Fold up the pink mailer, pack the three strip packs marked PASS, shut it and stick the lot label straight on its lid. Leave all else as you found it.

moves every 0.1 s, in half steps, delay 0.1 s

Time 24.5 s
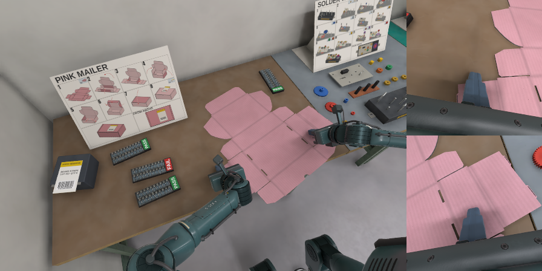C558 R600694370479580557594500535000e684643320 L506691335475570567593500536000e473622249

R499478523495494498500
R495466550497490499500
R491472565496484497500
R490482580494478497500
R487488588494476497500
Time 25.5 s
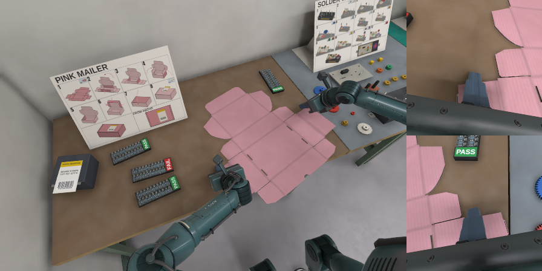C558 R596690400468585543581501559000e670637328 L506691335475570566593500536000e473622249

R498530505
R499516503
R500512500
hold
hold
R505510493
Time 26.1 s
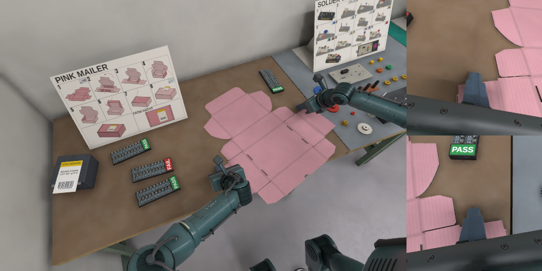C558 R595695403468585543581500559000e667638329 L506691335475570566593500536000e473622249

R509508486
R516508478499502498500
R521506471497506499500
R528506463497510499500
R530506457497512499500
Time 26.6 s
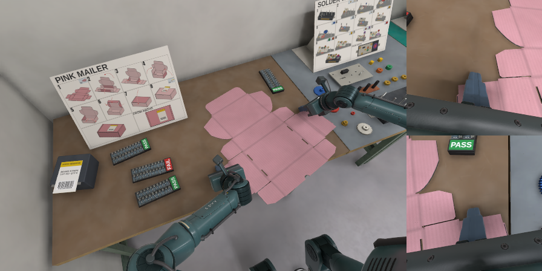C558 R598695399469584544582500558000e672638327 L506692335475570566593500536000e473622249

R534508448497514499500
R536510443497516499500
R535508441496516497500
R534510439496516497500
R530508441497516499500e535496481
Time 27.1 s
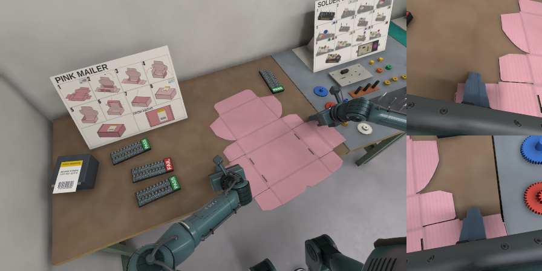C558 R606694386475584548589500546000e684639322 L506692335475570566593500536000e473622249

R527508443499514498500e532494483
R521508453499512498500
R514508466497508499500
R509508482
R504508491
